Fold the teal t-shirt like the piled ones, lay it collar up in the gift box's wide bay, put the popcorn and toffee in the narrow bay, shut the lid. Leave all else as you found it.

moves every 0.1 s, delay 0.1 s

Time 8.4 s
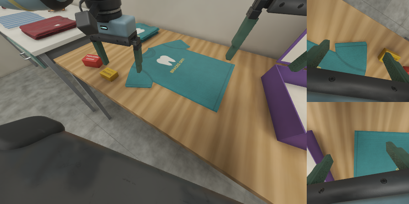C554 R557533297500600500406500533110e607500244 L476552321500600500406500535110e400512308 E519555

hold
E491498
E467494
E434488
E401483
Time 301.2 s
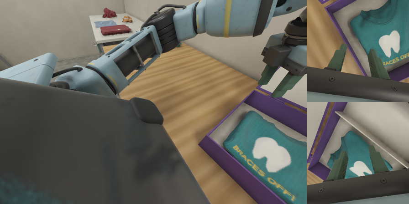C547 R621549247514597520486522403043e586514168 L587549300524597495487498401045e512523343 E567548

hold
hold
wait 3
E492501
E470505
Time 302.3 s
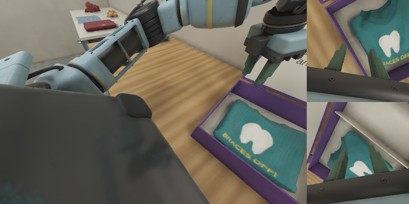C550 R612548279508597523512522403043e599513193 L565548321525597501514498401045e483522343 E552551

E362523
E375521
E402517
E438511
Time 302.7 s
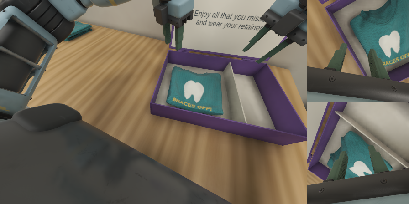C556 R567546334494597524563522425043e603511255 L505546344520597514565498424045e424520317 E519556

hold
hold
hold
hold
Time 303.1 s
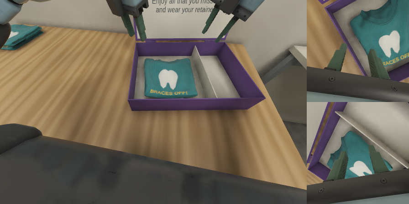C558 R550545344491597522574522436043e598511271 L488545344517597517576498436045e411519305 E510558

hold
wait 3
B500502500
B500504500
B499506500
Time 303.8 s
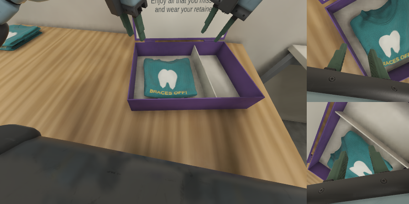C558 R550545344491597522574522436043e598511272 L488545344517597517577498436045e411519305 E510558

B499508500
B499509500
B499511500
B498513500
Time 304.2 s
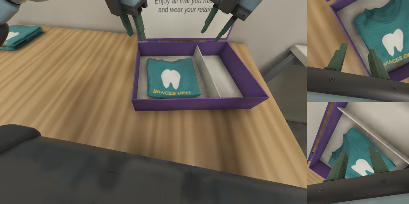C558 R550545344491597522574522436043e598511271 L488545344517597517577498436045e411519305 E510558

L499500500 B498514500
B498516500
B498518500
B498519500
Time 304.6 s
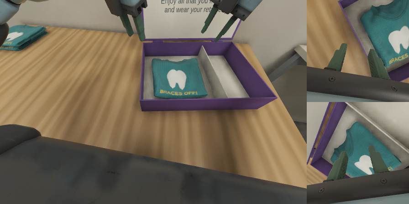C558 R550545344491597522574522436043e598511272 L488545344517597517577498436045e411519305 E510558

B498521500
B498523500
B497524500
B497525500
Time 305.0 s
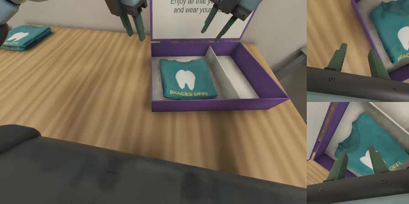C558 R550545344491597522574522436043e598511271 L488545344517597517577498436045e411519305 E510558

B497526500
B497528501
B497529501
B497531500
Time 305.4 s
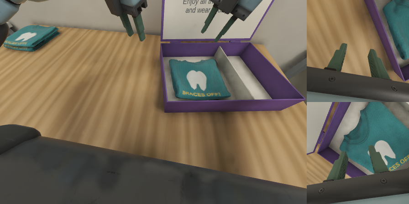C558 R550545344491597522574522436043e598511271 L488545344517597517577498436045e411519305 E510558

B497532500
B496533500
B496534500
B496534500
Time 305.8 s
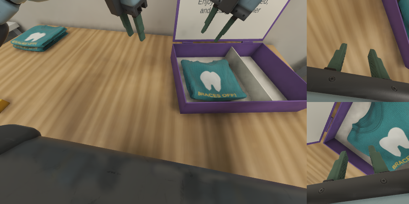C558 R550545344491597522574522436043e598511272 L488545344517597517577498436045e411519305 E510558

B496535500
B496537500
B496538500
B496538500
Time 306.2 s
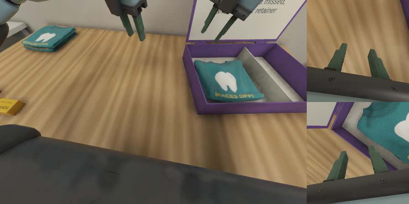C558 R550545344491597522574522436043e600511271 L488545344517597517577498436045e413519305 E510558

B496538500
B496539500
B496540501
B495540501
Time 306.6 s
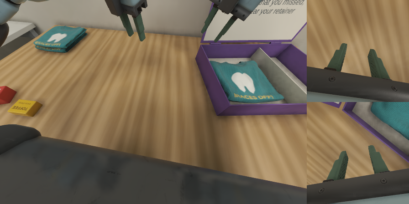C558 R550545344491597522574522436043e598511272 L488545344517597517577498436045e411519305 E510558

B495540500
B496540500
B496541500
B495541500
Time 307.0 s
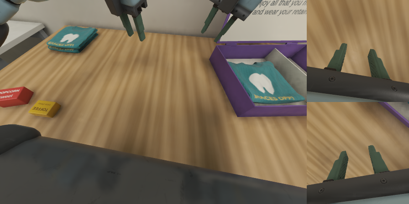C558 R550545344491597522574522436043e598511271 L488545344517597517577498436045e411519305 E510558

B495540500
B496540500
B496540500
B496540500
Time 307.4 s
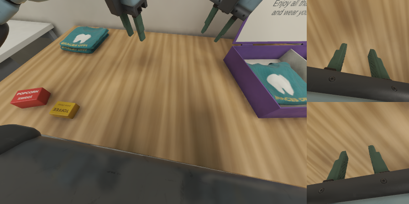C558 R550545344491597522574522436043e598511271 L488545344517597517577498436045e411519305 E510558

B495540500
B495539500
B496539500
B496538501
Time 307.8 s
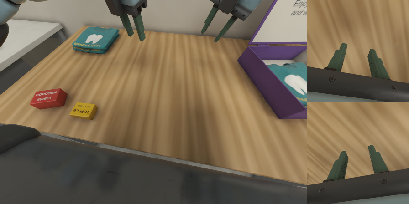C558 R550545344491597522574522436043e598511272 L488545344517597517577498436045e411519305 E510558

B496538501
B496537500
B496536500
B496535500
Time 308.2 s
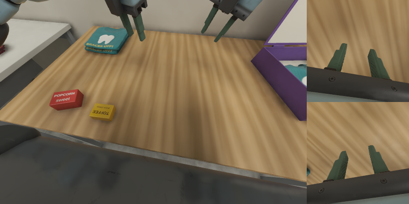C558 R550545344491597522574522436043e599511271 L488545344517597517577498436045e411519305 E510558

B496535500
B496534500
B497533500
B497531500
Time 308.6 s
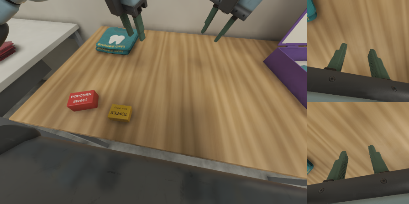C558 R550545344491597522574522436043e599511272 L488545344517597517577498436045e411519305 E510558

B497530500
B496529500
B497527500
B497526500
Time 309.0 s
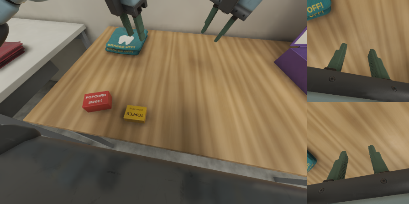C558 R550545344491597522574522436043e599511272 L488545344517597517577498436045e411519305 E510558

B497525500
B497524500
B498523501
B498521501
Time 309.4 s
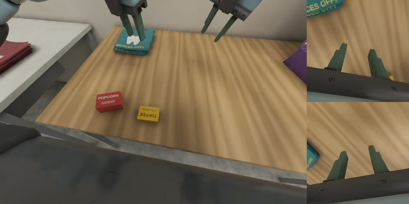C558 R550545344491597522574522436043e599511272 L488545344517597517577498436045e411519305 E510558

B498519500
B498517500
B498515500
B498514500
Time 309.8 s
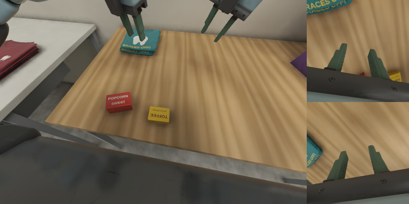C558 R550545344491597522574522436043e599511271 L488545344517597517577498436045e412519305 E510558

B499512500
B499511500
B499509500
B499507500
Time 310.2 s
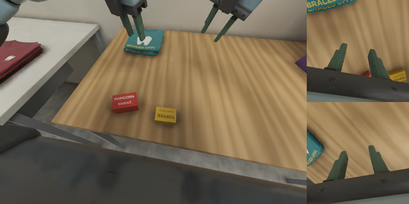C558 R550545344491597522574522436043e599511271 L488545344517597517577498436045e411519305 E510558

B500505500
B500503500
B500502500
hold
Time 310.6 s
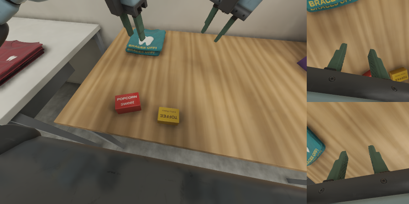C558 R550545344491597522574522436043e598511271 L488545344517597517577498436045e411519305 E510558

hold
hold
R499500498500501500503 L499500498500501500500
R497500495499503501504 L498500496500502500504
R495500491498505501500 L496500492500503501500
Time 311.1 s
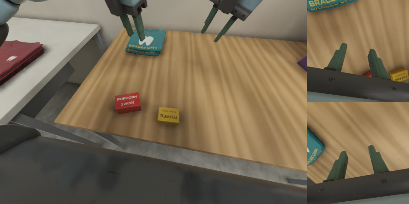C558 R550545344491597522573522435047e599510271 L487545343518597517576498435045e410520305 E510558

R493501487497507501504 L495501488500505501504
R491502483497510502500 L494502483499507501500
R488503479496513503504 L493503480499508501505
R486503476495514503500 L492504479499509502500
